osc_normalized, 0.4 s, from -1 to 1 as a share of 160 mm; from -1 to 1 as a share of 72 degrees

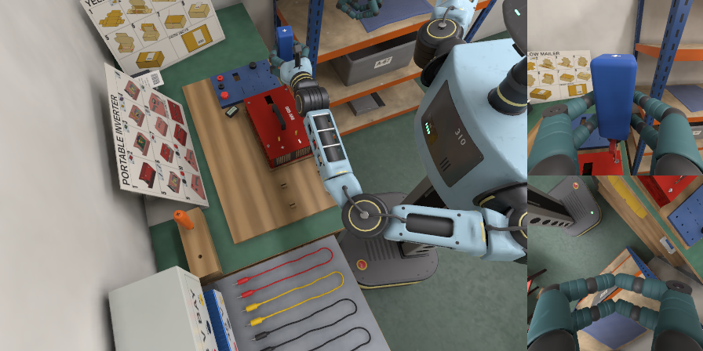R 210 -442 272, 0 0 -100, 86 -50 0, 0, tips 19 -7 108, 19 7 109, -19 7 109, -19 -6 109. L 428 -361 251, 17 -97 -16, -99 -17 0, 36, tips 19 27 131, 19 -26 130, -19 -26 130, -19 26 130. Base. Camera 519 333 896, 1 -44 -90, -99 10 -6

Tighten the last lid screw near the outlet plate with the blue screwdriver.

[-0.002, 0.002, 0.001, 0.000, 0.000, 0.000, 1.00, 0.000, 0.000, 0.000, 0.000, 0.000, 0.000, 0.000, 0.000, 0.000, 0.000, 0.000, 0.000, 0.007, -0.007, 0.004, -0.002, -0.005, -0.004, 0.63, 0.000, 0.000, 0.000, 0.000, 0.000, 0.000, 0.000, 0.000, 0.000, 0.000, 0.000, 0.000, 0.000, 0.000, 0.000]
